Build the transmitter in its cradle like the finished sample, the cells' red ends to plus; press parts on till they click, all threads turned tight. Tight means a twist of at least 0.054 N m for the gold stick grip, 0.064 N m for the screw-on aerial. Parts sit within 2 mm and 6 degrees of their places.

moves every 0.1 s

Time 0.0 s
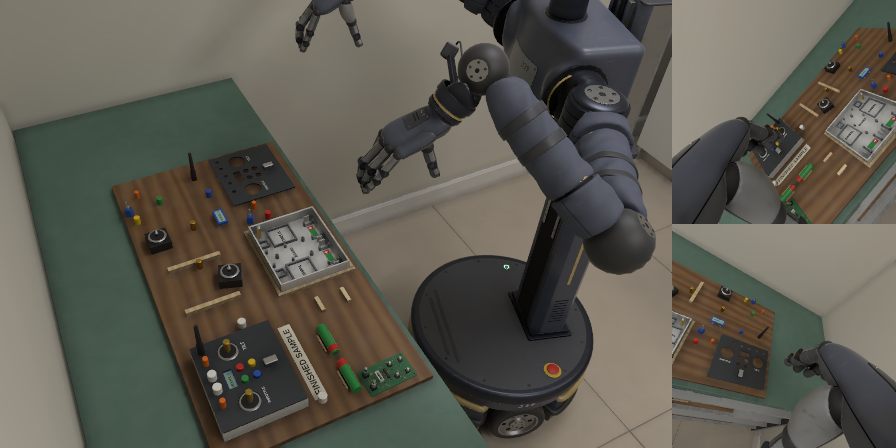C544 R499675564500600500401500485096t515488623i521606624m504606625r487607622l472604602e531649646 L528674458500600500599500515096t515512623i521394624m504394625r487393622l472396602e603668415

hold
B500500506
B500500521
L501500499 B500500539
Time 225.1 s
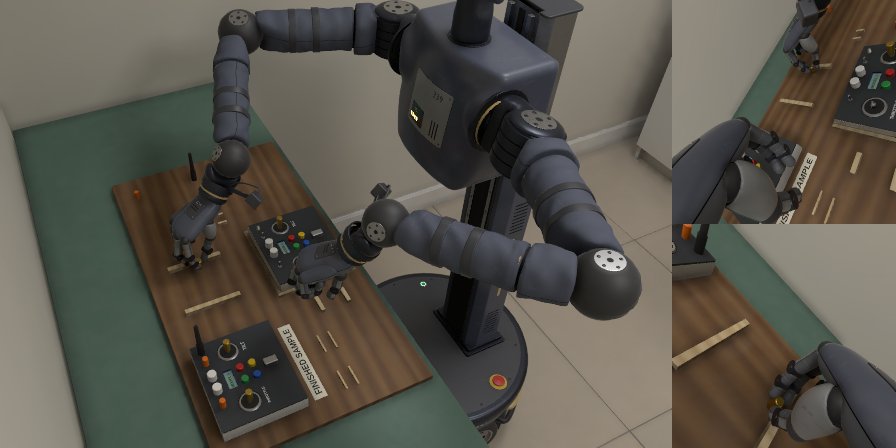C544 R434747477496600497425495434006t515535625i524555626m506556626r490540566l478539560e451672571 L496721435500600499599500483023t515472625i523434626m507434625r490460566l478461560e591667394

R499501500t500502500i500494500m500495500
Rt501504499i499498499m500499499
Rt501509497i498497498m500498498r500501498l501501498
Rt501514495i498496497m499496497r500500497
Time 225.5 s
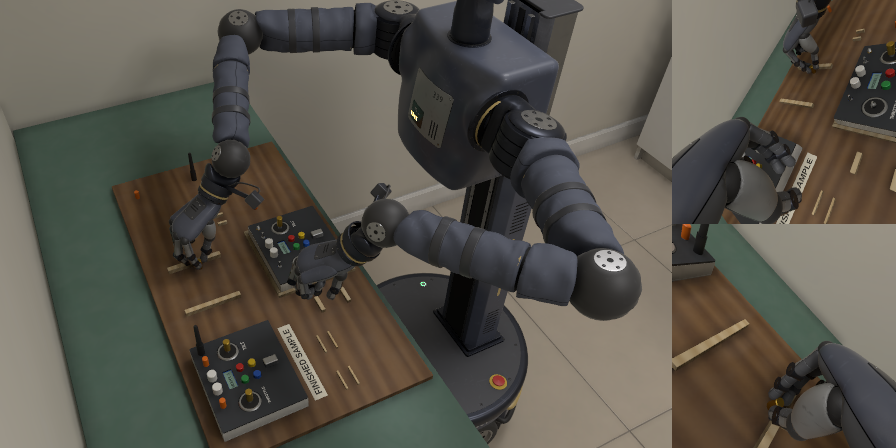C544 R433747477496600497425495434004t515536625i524554626m507556625r490540565l479539559e451672571 L496721435500600499599500483023t515472625i523434626m507434625r490460566l478461560e591668394

Ri499494497m499495497l501501497
Rr500500497
Rr500500497l500500498
Ri498494498r500500497l500500498
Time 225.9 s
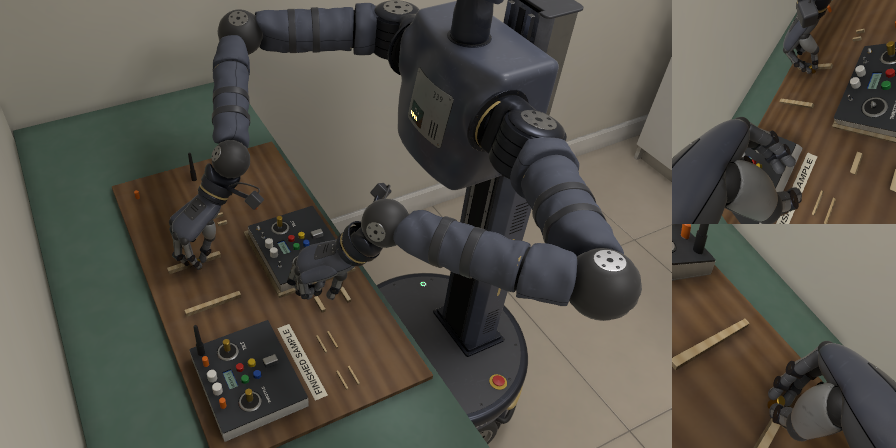C544 R433747477496600497425495434002t515538624i525553625m506556625r490540562l479540556e451673571 L496721435500600499599500483023t515472625i523434626m507434625r490460566l478461560e591667394

hold
Rt501510497m500494498r500500497l500501498
R500499500
R501490500500499500500r500501497l500501498e500492502
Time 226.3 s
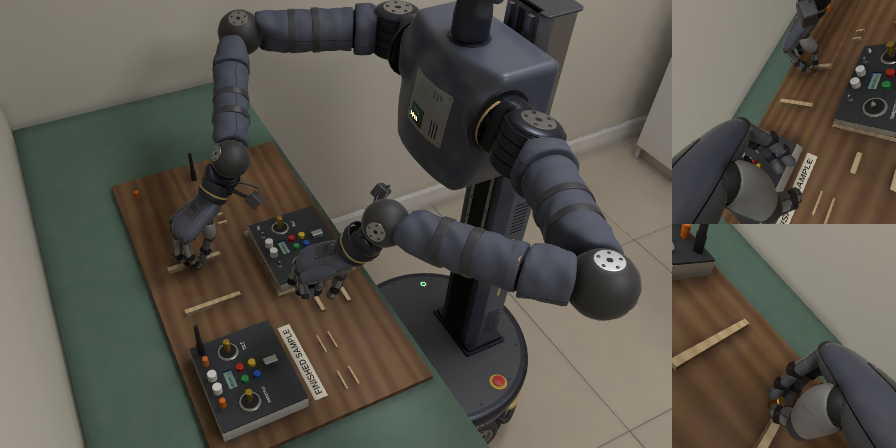C544 R433747477496600497425495433002t515537624i524553625m506555625r490540559l479541554e451672571 L496721435500600499599500483023t515472625i523434626m507434625r490460566l478461560e591667394

R504478500500496500500e500485506
R514475499500484500500m500494497l500501498e501481511
R526480498500471500500r499501499l500501498e501482515 Le501503500
R531486498500464500500e501486515
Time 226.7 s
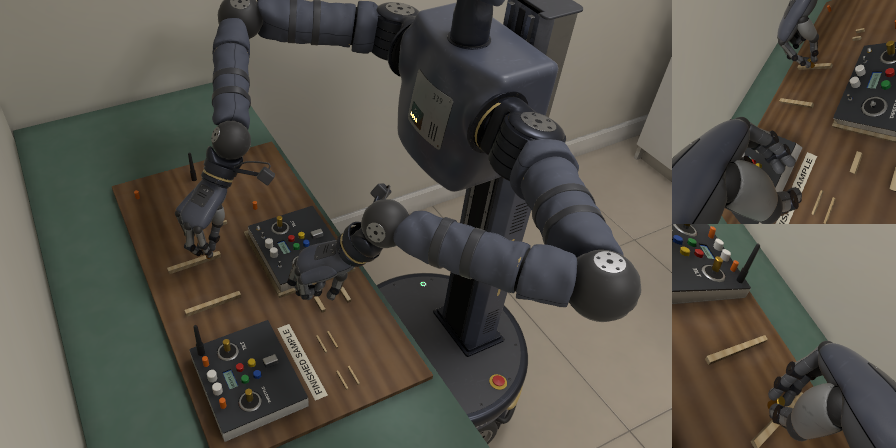C544 R441737476497600496449495414002t515537624i524553625m506555625r490541557l478542552e451666575 L496721435500600499599500483023t515472625i523434626m507434625r490460566l478461560e591668394

R533490499500461500500e502481507
R532494499500462499500r500501499e502484502
R529494497499465499500e500499502
R528495497499467500500e498520504
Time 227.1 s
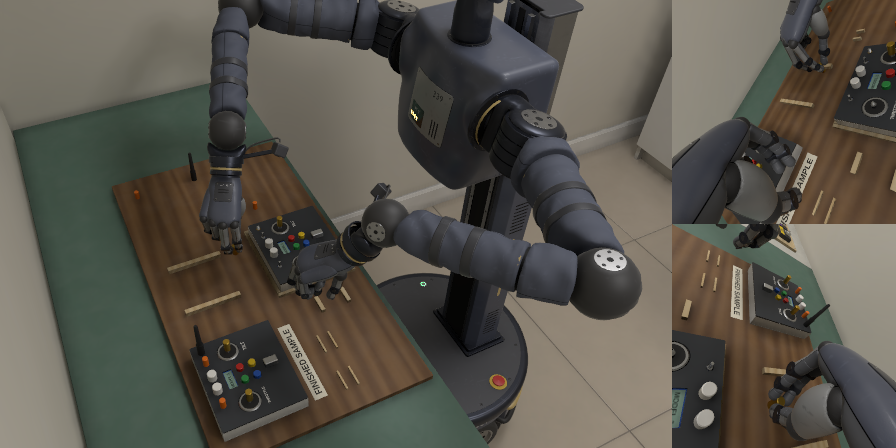C544 R455734475500600495501495400002t515537624i524553625m506555625r490542556l478542551e452661577 L496721435500600500599500483023t515472625i523434626m507434625r490460566l478461560e591667394

R531495499500463500500e497536502
R535494499500457500500
R538493498500454500500
R540493497500454500500
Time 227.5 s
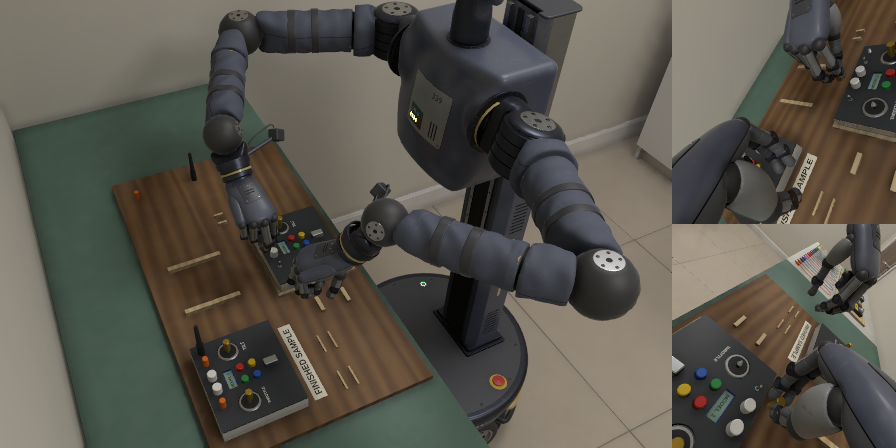C544 R470732475502600496560495420002t515537624i524553625m506555625r490542556l478542551e451674574 L496721435500600499599500483023t515472625i523434626m507434625r490460566l478461560e591668394

R538493497500456499500e503511466
R535494497500458500500e505506461
R527500498500468500500e505504469
R518507499500480500500e504506480
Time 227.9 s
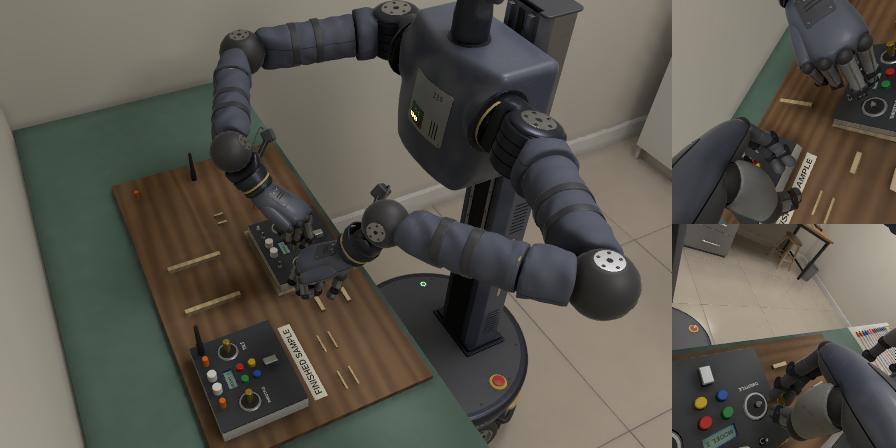C544 R484731474505600498593495463002t515537624i524553625m506555625r490542556l478542551e453678560 L496722435500600500599500483023t515472625i523434626m507434625r490460566l478461560e591668394

R508506500500490500500e503507488
Re501502497
hold
R500501500500500500500
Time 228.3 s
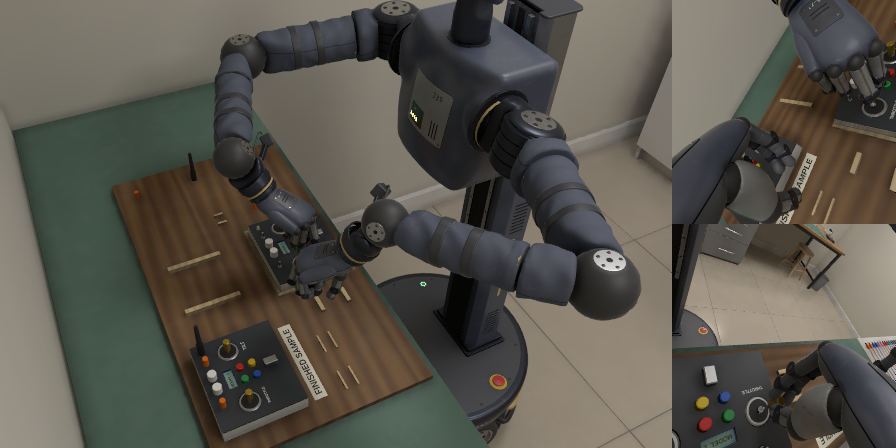C544 R485732474505600498595495468002t515537624i524553625m506555625r490542556l478542551e453679557 L496721435500600499599500483023t515472625i523434626m507434625r490460566l478461560e591668394

hold
hold
R500505501501500500500
R500512501502500499500
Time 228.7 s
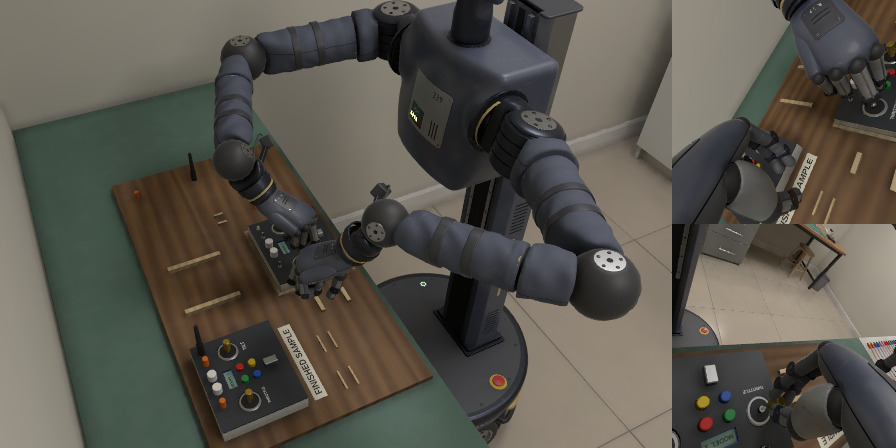C544 R485733474505600499595495469002t515537624i524553625m506555625r490542556l478542551e453680557 L496721435500600499599500483023t515472625i523434626m507434625r490460566l478461560e591668394

R500514501
R500512500
R500507500
hold
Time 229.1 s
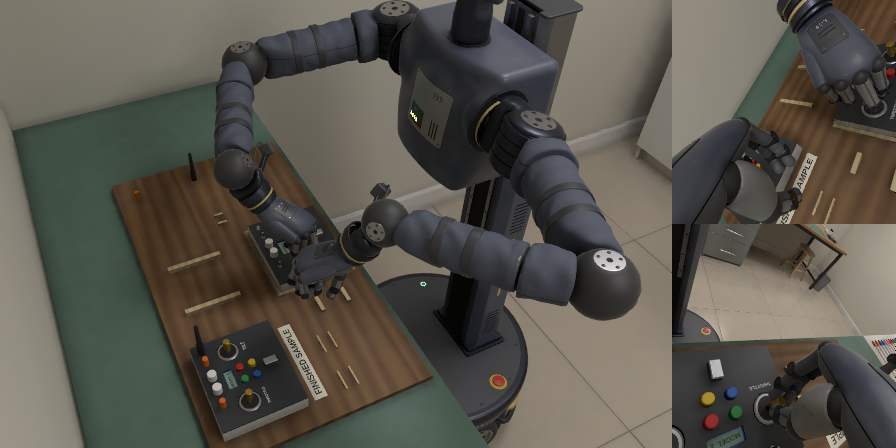C544 R485737474506600500595494468002t515537624i524553625m506555625r490542556l478542551e454683556 L496721435500600499599500483023t515472625i523434626m507434625r490460566l478461560e591668394

hold
Rt500511496i499496498r500501499
R500502500500501500500
R500502500500517501500
R500501500500538501500e493489531
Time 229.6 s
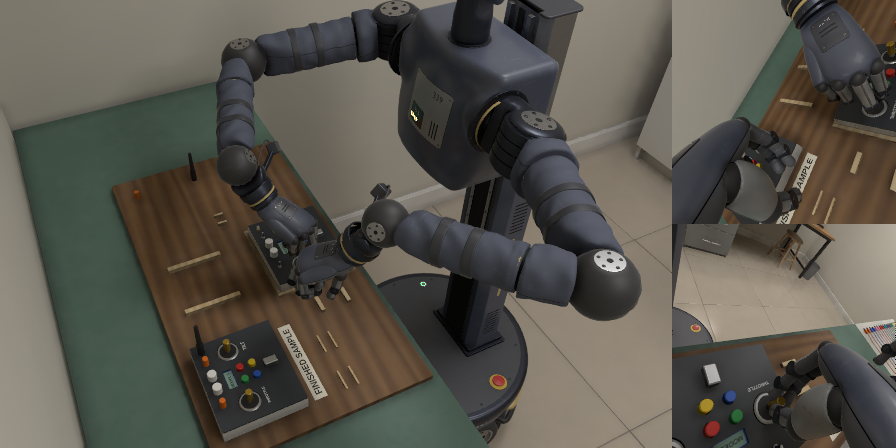C544 R485737474505600499588496452002t515537624i524553625m506555625r490543556l478542551e453682559 L496721435500600500599500483023t515472625i523434626m507434625r490460566l478461560e591668394

R500501500500544500500
R500501500499540499500e495472524
R500501500500536500500
R500501499500532500500
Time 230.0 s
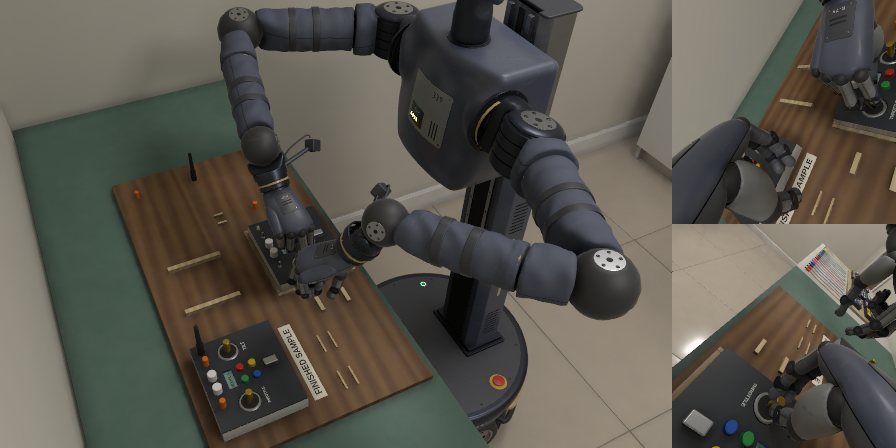C544 R485737475503600497547496412002t515537624i524553625m506555625r490543556l478542551e451671570 L496721435500600499599500483023t515472625i523434626m507434625r490460566l478461560e591668394

R501502500500529500500e501477503
R501502500500527499500e500497503
R501502500500527499500e498522507
R501502500500533500500e499544506 Le500501500
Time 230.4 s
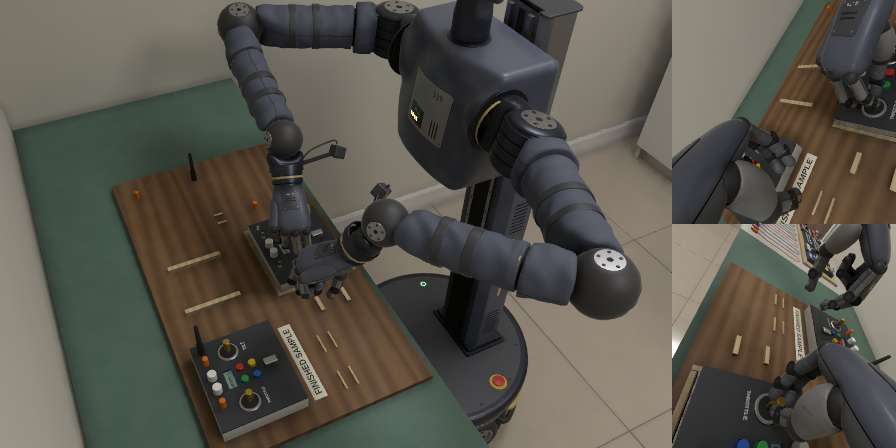C544 R486738475502600496507496400002t514537624i524552625m506555625r490543556l478542551e451669572 L496721435500600499599500483023t515472625i523434626m507434625r490460566l478461560e591667394

R500502499500541501500e501545495
R500501499500548500500
R500501498499551500500
R500501498500552501500e509516454
